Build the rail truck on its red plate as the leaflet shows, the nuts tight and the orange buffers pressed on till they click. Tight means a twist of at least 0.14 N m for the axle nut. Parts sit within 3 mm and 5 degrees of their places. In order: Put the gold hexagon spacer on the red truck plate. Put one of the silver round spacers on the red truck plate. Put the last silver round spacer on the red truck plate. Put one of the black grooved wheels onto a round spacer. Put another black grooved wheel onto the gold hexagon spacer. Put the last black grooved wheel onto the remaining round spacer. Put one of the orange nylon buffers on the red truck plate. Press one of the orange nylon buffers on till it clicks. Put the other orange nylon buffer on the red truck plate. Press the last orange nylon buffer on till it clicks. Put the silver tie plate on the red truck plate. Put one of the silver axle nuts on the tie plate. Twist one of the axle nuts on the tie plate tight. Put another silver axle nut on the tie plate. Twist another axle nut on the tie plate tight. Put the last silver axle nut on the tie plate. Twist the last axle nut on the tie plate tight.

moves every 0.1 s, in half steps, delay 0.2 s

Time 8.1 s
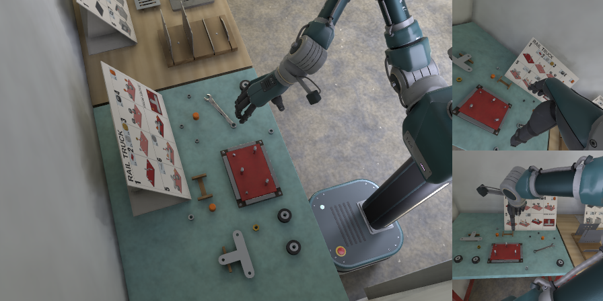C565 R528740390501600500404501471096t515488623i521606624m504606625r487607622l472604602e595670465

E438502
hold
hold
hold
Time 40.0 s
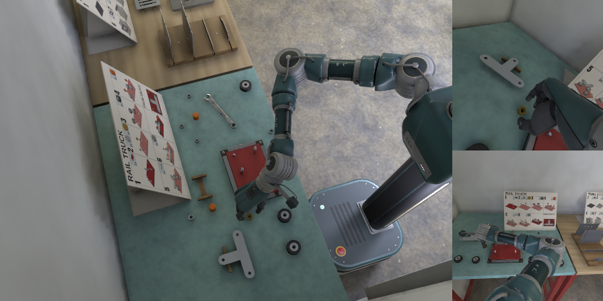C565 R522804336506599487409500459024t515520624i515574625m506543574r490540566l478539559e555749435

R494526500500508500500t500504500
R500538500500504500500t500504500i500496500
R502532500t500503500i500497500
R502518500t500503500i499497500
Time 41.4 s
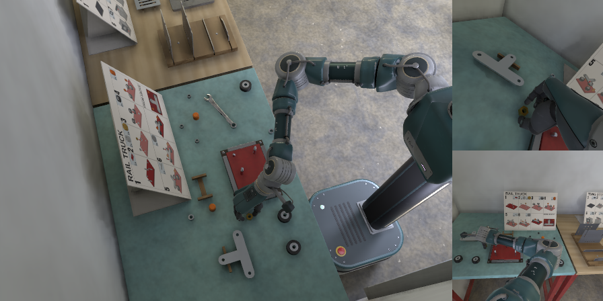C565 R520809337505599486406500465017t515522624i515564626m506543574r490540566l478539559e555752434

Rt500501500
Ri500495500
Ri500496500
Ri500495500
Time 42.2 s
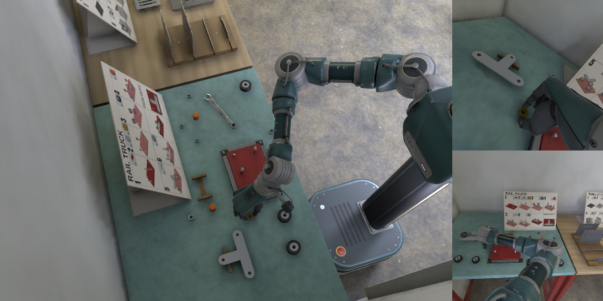C565 R520809336505599486406500465012t515522624i516554626m506543574r490540566l478539559e555752434

R500470534500514502500m500500497r500500497l501501497
R496454548498526502500t500511498i502488496m500500497r500500497e506478536
R497452560500530502500t500507499i501493498m500500497l500500498e508474540
R495456564500532500500t501508499i501491498m500500497r500500497l500500498e510476540
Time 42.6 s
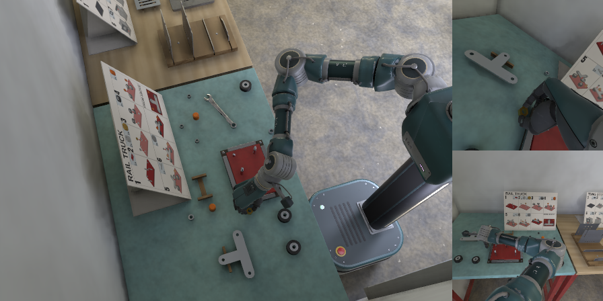C565 R520804343504599485403500474009t515524624i516554625m506544570r490540562l479540556e556750439

R493460566500532500500t502510498i502490496m500500497r500500497l500500498
R493464566500532500500t502511498i502488496m500500497l500501498
R493466568502532500500t501513497i502487495m500500497r499501497l500501498
R493470568502532500500m500500497l500501498
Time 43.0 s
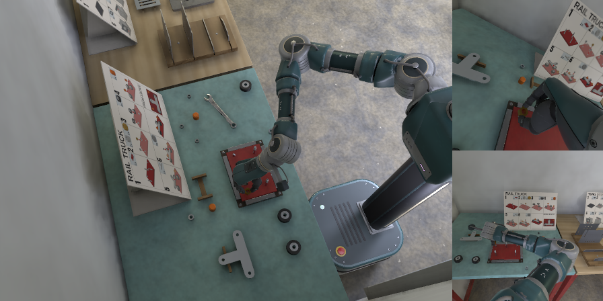C565 R518795358500599484400500498010t515524624i517553626m506544566r491540559l479540553e559745448

R493478562502532500500m500501498
R497492554500530500500t502513497m500501498r500501499l500501499
R500508534500518500500t502512497i502489495
R501516514t502508499i502492497r500502499
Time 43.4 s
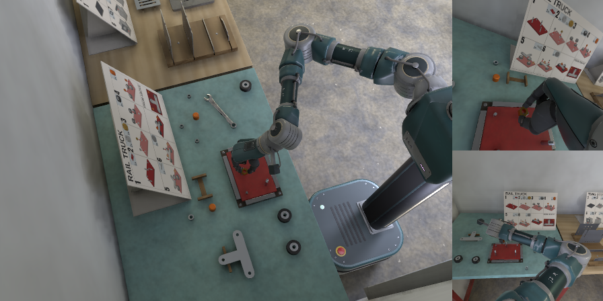C565 R516791372496599485402500521010t514524624i516553626m506544563r490541557l478541552e562743454

R500512502t501506499i501495498m500500501r500501500
Rm500500502r500500501l501499501
Rt501507499i500494498r500500502
Rt501509498i501492497r500500501
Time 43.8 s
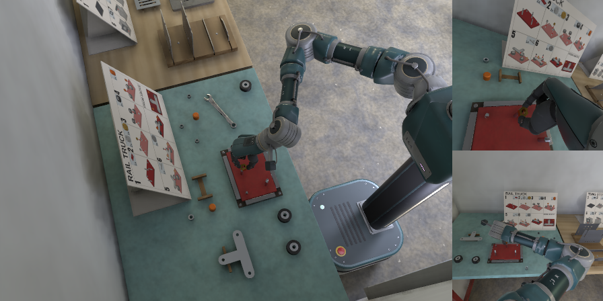C565 R515793374496599485403500523011t515524624i517553625m506545564r490542557l479541552e563744455

Rt502511498i502491497
R500504498502502500500t502512497i502489496m500500499r500501499l500501499
R498508498502504498500t502513497e496496496
R498512496500504498500t502514497i502488495m500500498r500501498
R502498498500500500500i502489496
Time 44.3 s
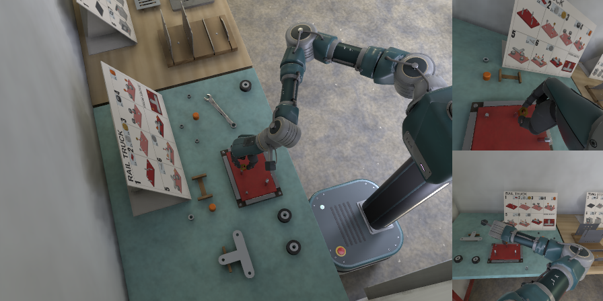C565 R515793374496599486403500524010t515524624i517552625m506545564r490543557l479542552e563744455

hold
R504492498500500502500
hold
R502498498
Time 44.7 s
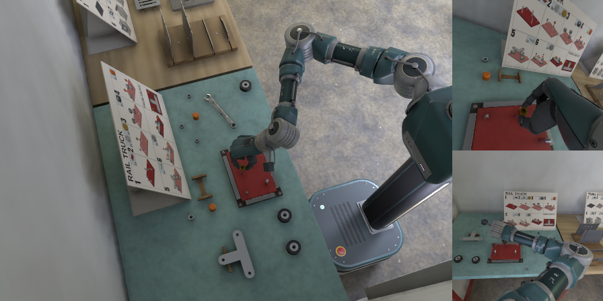C565 R515793374497599486403500525010t515525624i518553626m506545563r490543556l478542551e563743455

hold
Rt501509498i500491496
R500496500500502500500t502505499i500494498m500500501r499500500
R498496502498502500500i500494498m500500502r500499501l500499501
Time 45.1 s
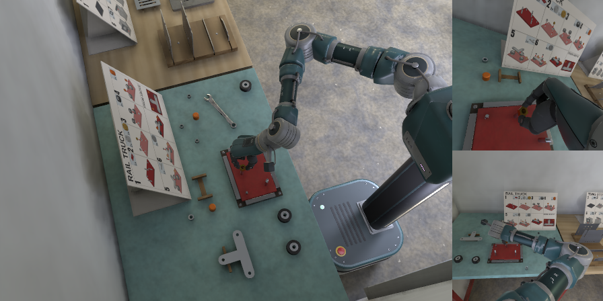C565 R515793373496599486403500525010t515525624i518554626m506545563r490543556l478542551e562743455

Rr500499502
R502502500m500500502l501499502
R502506498
R502508498
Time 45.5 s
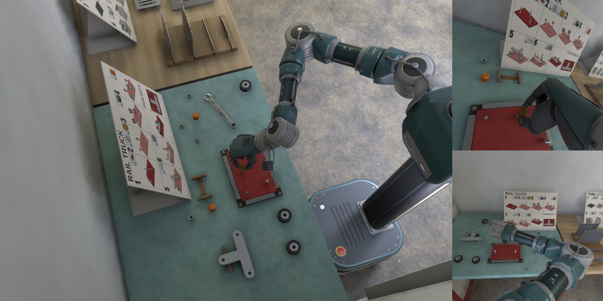C565 R514793374496599485403500526011t516524624i516554626m506545564r490542557l478541552e563743455

R502508498t499506499r500500501
R504508498
R504510498
R504512498
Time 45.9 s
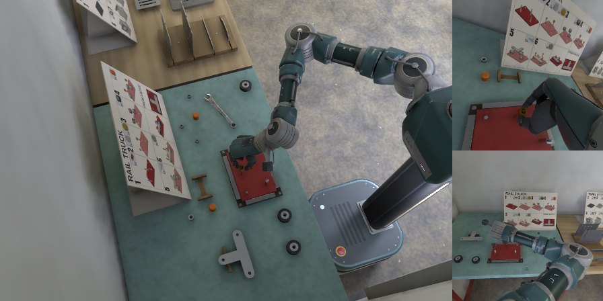C565 R514795374496599485403500526011t516524624i516554626m506545565r490542558l479541553e563744455

R502510500
R502510500
R502510500
R502498498t501507499
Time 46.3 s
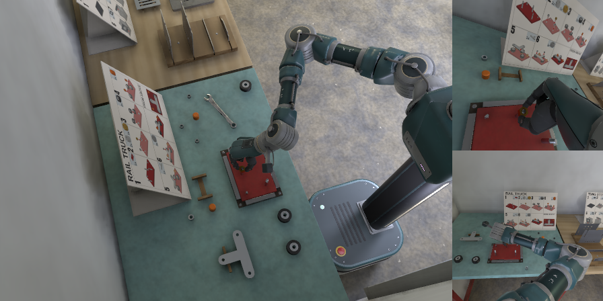C565 R514797374496599485403500526011t515524624i516554626m506545565r490542559l479541553e563745455

Rt501509498i501492497r500500499l500500499
R502498498m500500499
Rr500500498l500501499
hold
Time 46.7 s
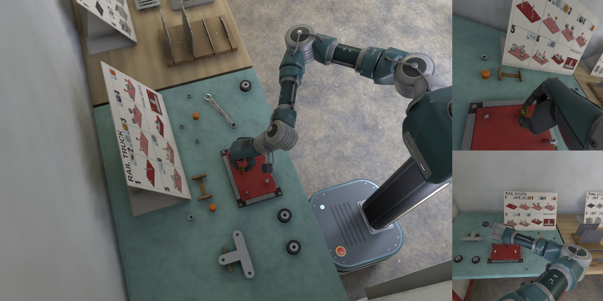C565 R514797374496599485403500526010t515524624i516553626m506545565r490542558l479541553e563745455

hold
Rt501507499i501493498m500500499
R504498500t501506499i501494498m500499500r499500500
R506496498502500500500m500500501r500500501l500499501
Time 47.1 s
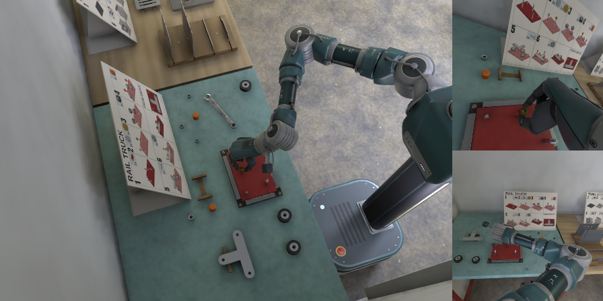C565 R514797374496599485403500526010t515524624i516554626m506545564r490542557l478542552e563745455

hold
R504500498m500500501r500500501
R504504498
R502506500
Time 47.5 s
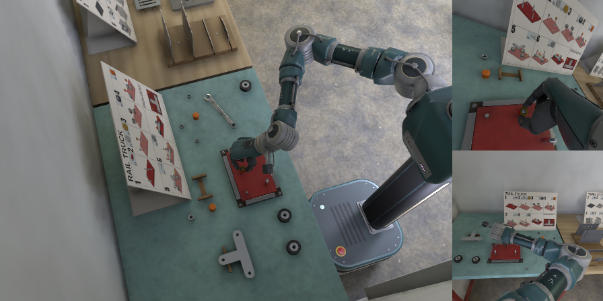C565 R515797374496599486403500526011t515524624i516554626m506545565r490542558l478541553e563745454

R502508498
R502498498t500508499
Rt500509499i501493498m500500499
Rr500500499l501501499
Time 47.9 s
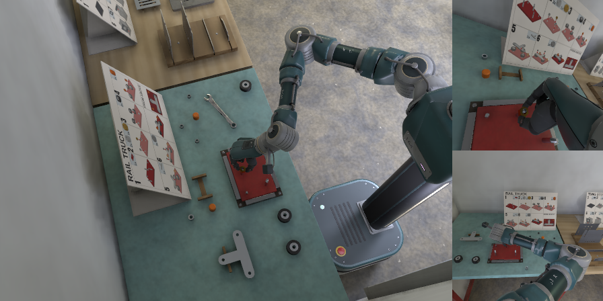C565 R515798374496599486403500526011t515524624i516553625m506544566r490542558l478541553e563746454

hold
R504498500t501508498m500500499r500501499
hold
Rt501506499i501493498
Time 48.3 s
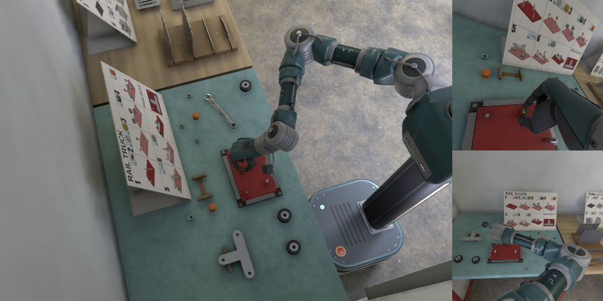C565 R515798374496599486403500526010t514525625i516554626m506544565r490542557l479542552e563746454

R502498498t501505499
R502496496m500500501r500499501l500499501
hold
R504500498
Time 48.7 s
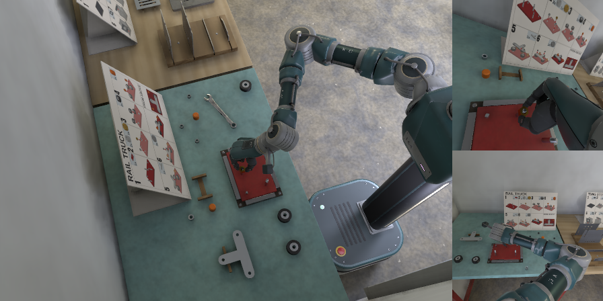C565 R515797373496599486403500526010t515524624i516554626m506544564r490543557l479541552e563746454

R504504498
R502506498
R502510498
R502498498t500508498i501493497m500500501
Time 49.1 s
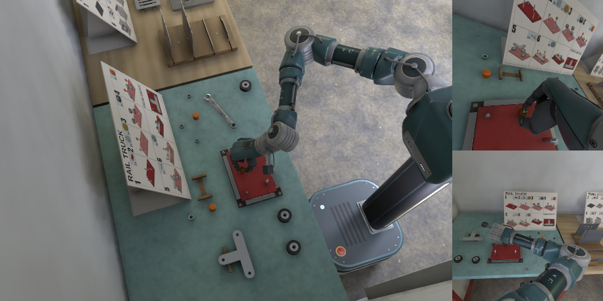C565 R515798373496599486403500526011t515524624i516553626m506544565r490542558l478541553e563746454

R502496500500500500500t500509498m501500500
Rt501509498m500500499r500501499l500501499
hold
R504498498
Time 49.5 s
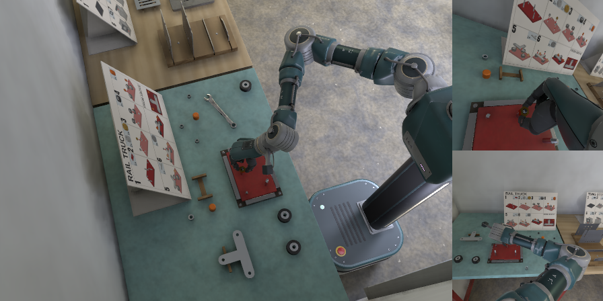C565 R515798373496599486403500526010t514524624i516554626m507544565r490542558l478541553e563746454

hold
Rt501506499i501494498
R504498498
R506496500m500500501r500499501l501499501
hold
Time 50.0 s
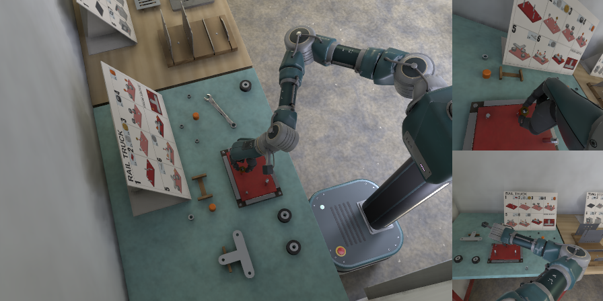C565 R515798373496599486403500526010t515524624i516554626m506544564r490543557l478542552e563746454

R502500498
R502504498
R504508498
R504508500
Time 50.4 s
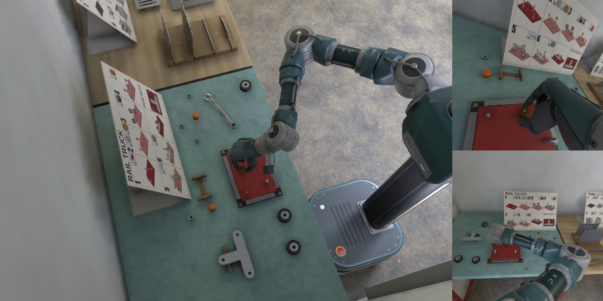C565 R515798373496599486403500526010t515524624i516554626m506544565r490542558l479541553e563746454

R502510500i501493498
R502498498t501508499i502491497
R504496498500500500500m500500499r499501499l500501499
Rm500500498r499501498
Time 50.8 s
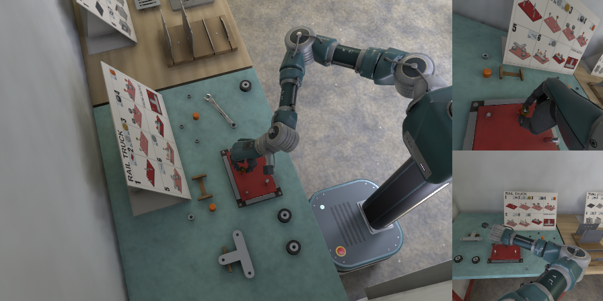C565 R515798373496599486403500526010t515524624i516554626m506544565r490542558l479541553e563746454

hold
hold
hold
R502498500t501505499i500494498
R500496500m500500501r500500501
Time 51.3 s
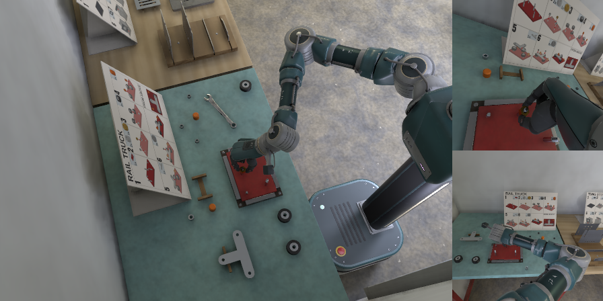C565 R515798373496599485403500526010t515525624i517554626m506544564r490543557l478541552e563747454

R498496500m500500502
Rl500499501
R502502500
R502504500
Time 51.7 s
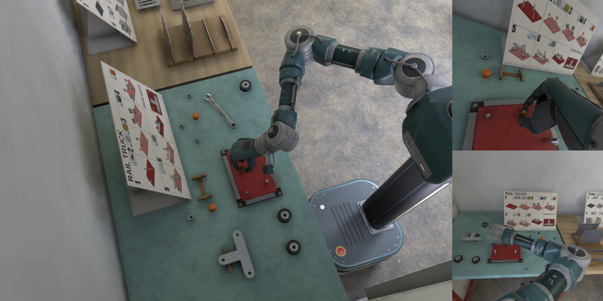C565 R515798373496599485403500526010t515524624i516554626m506544565r490542558l478541552e563746454

R502506498
R502508498
R502510498
R502510500
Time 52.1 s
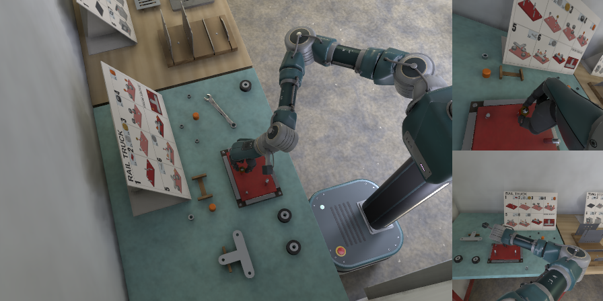C565 R515800373496599485403500526010t515524624i516554626m506544565r490542558l478541553e563747454

R502510500
R502510498
R502510498
R502510498
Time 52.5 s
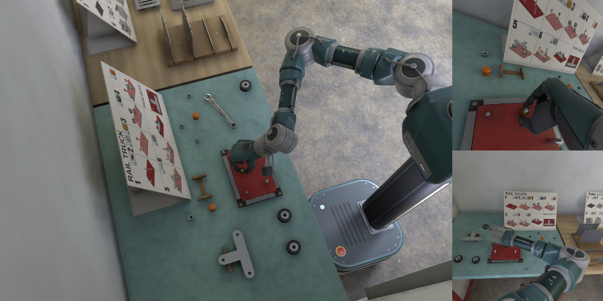C565 R515802373496599485403500526011t515524624i516554626m506544565r490542558l478541553e564748454

R502510498
R502510498
R502508498
R502506498
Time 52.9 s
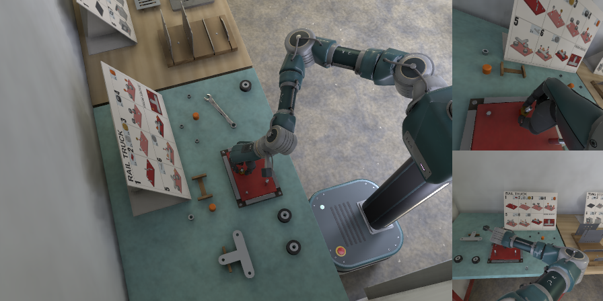C565 R515804373496599485403500526011t515524624i516554626m506544565r490542558l478541553e564749454

R502506498
R504506500
R502498498t501509498i502492497
R502498498i501492497m500500499l501501499
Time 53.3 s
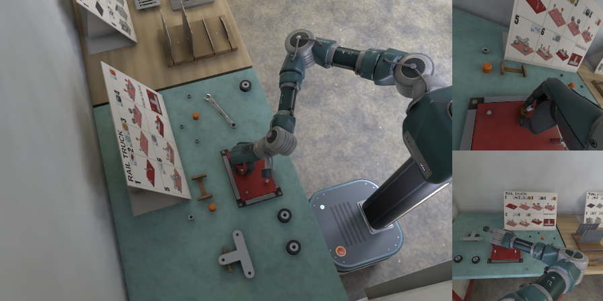C565 R515805373496599485403500526011t515524624i516554626m506544565r490542558l478541553e564749454

Rr500500499
hold
hold
hold
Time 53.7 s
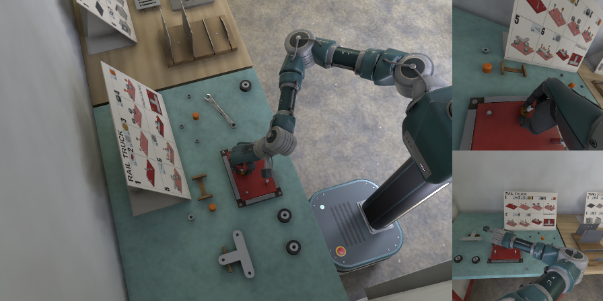C565 R515805373496599485403500526010t514524624i516554625m506544565r490542557l479541552e564750454

R502500500t501504500i501496499
Rt500499500i500499500
Ri500501500
R504498498t500498500i500502500
R504480498t500498500
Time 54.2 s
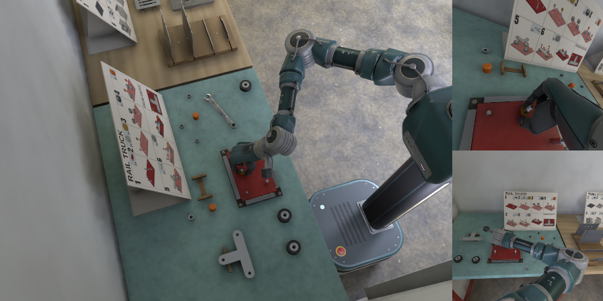C565 R514805373496599485403500526012t514523624i516554626m506544565r490542557l479541552e564749454

R504456500t500497500i500503500
R508432508500494500500t500493500i498512500m500499503r500500502l500499502
R515422517500488500500t501492500i499517500m500499505r500500504l500500503
R530432539500484500500t501496500r500499503l500499504
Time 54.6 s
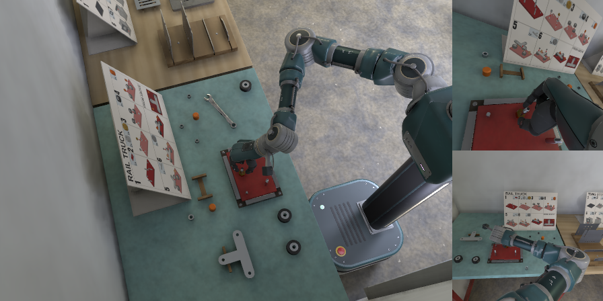C565 R515797374496599485403500524018t514519624i516559626m506544565r490542557l478541552e564746455

R545452560500484500500t501500500r500497504
R554484574500484500500t500503500m500500502r500498504
R558514575502484500500t500504500m500500505r500498503l500500502
R558528575502484500500t500504500r500500502
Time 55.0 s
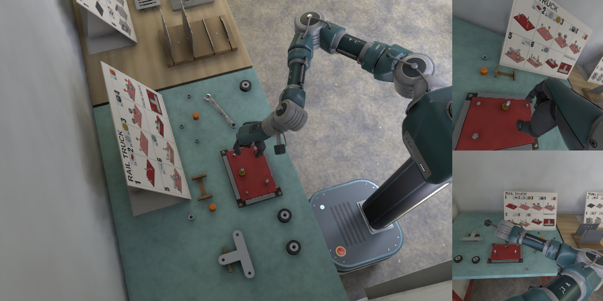C565 R523787386498599485401500513027t515516624i515573626m506543570r490540563l478540556e574739470

R558532575500484500500r500500502l500500502
R558534575500484500500
R556536573500484500500r500501501
R547540562500484498500l501499501
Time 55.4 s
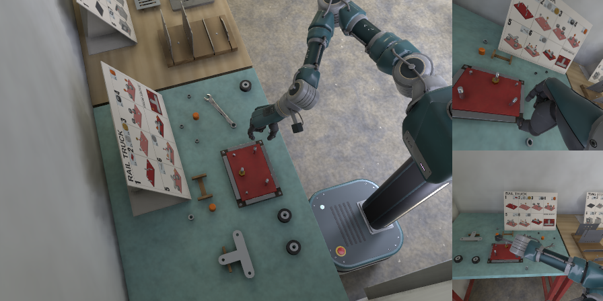C565 R535794402499599485400499501024t515520624i515573626m506543574r490540565l478540558e593731484

R536542548500486498500
R521538529500492500500
R511530513
R506518504
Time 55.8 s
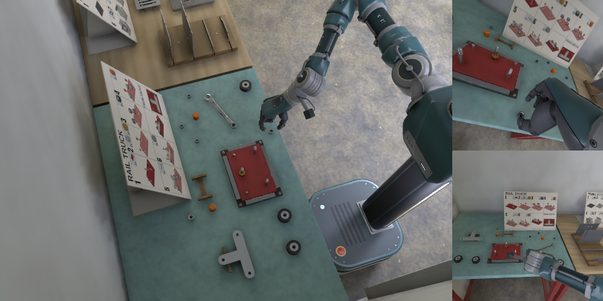C565 R543802413501599485400500491024t515520624i515573626m506543574r490540566l479539559e605723489

hold
hold
hold
R500508496t500505500i500494500
R498518496
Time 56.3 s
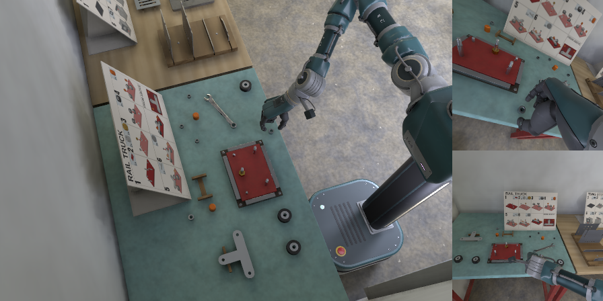C565 R544804414501599485400500491024t515520624i515573626m506543574r490540566l479539559e605723489

R498520496i500494499
R500514498t500504500i500493499
R502506498t500504500
Rt500504500i500496500
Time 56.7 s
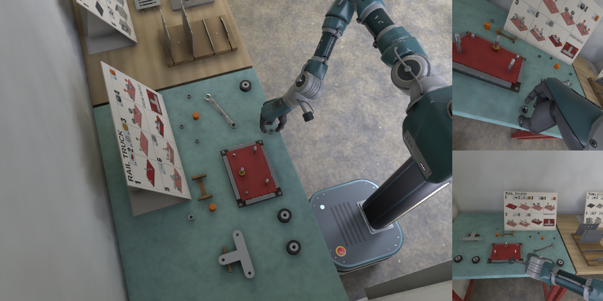C565 R543808413501599485400500491015t515525624i516566625m506543574r490540566l479539559e603725489

Rt500504500i500497500
Rt499504500i500497500
Rt499504500i500496500
Rt499505500i500496500
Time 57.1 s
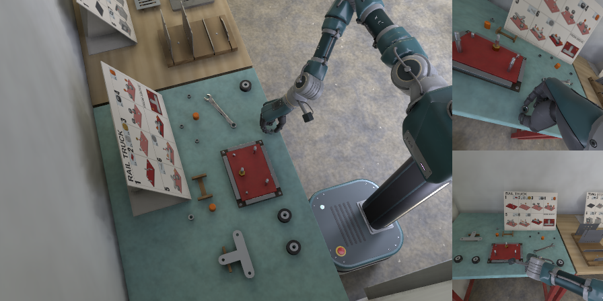C565 R543808413501599485400500491008t515530624i516561625m506543574r490540566l479539559e603726489

Rt500503499i500498499
R502500500t501508497i501493497m500500498r500500498l500500498
R502498498t502512496i502489496m500500497r500500497
R498480492m500500497l501500497
R491462482m500500497r500500497
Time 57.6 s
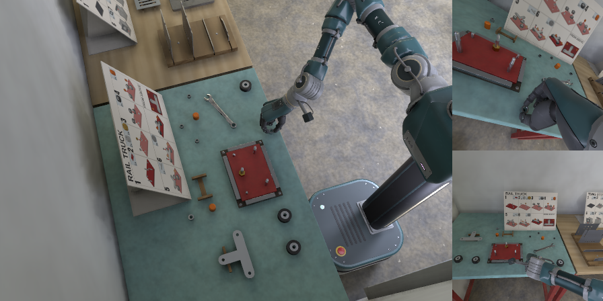C565 R543808413501599485400500491005t515531624i516560625m506544573r490540565l479539558e603726489

R478448467t501512497m500500497r500500497l501501498
R468442450m500500497l501500498
R459442438i501489496m500500497r500500497l500500498
R455446434e436524469
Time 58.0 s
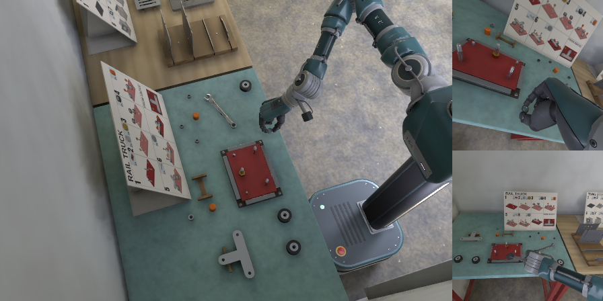C565 R539800408501599485400500491005t515532624i516559625m507544569r490540561l479540555e599728487

R457456438i502489496m500500497r500501497l500500498
R461470444
R476496463m500500497r500501498l500501498
R489512481
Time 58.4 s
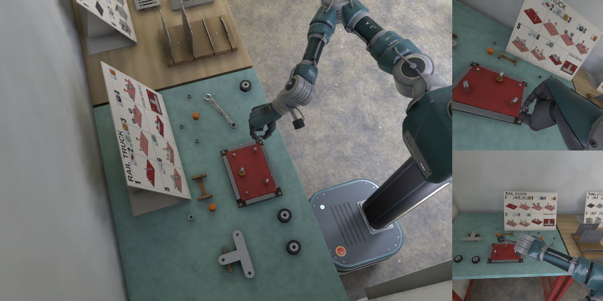C565 R529790395501599485400500491005t515532624i516559625m507544566r490541558l479540553e585733480

R500512494
Rm500501498r499501499l500501499
hold
R502500498
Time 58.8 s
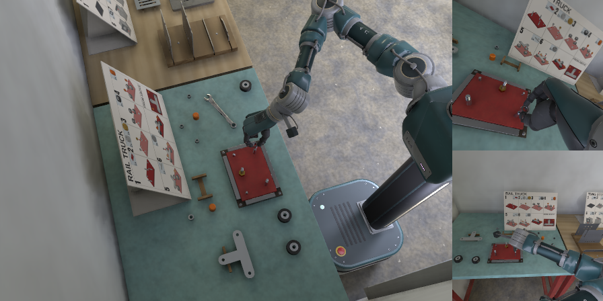C565 R527791392501599485400500491005t515532624i516559625m507544564r490541557l478541552e583735478

Rr500501499
hold
R504500498
R504502498
R502506498
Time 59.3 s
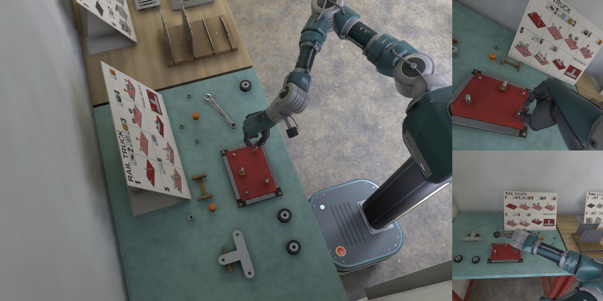C565 R527792392501599485400500491005t515532624i516559625m507545562r490542556l478541551e583735478

R502510498
R502510498
R502510500
R502510500
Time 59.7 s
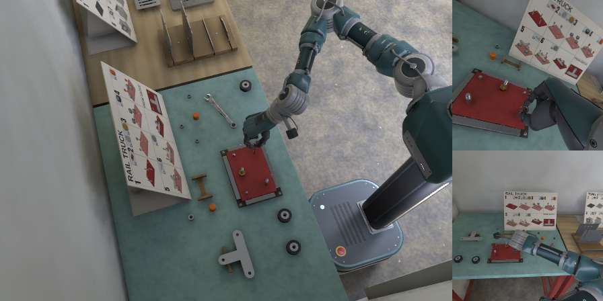C565 R527793391501599485400500491005t515532624i516559625m507545562r490543556l478541551e583735477

R502510500
R504510498
R504510498
R502510498
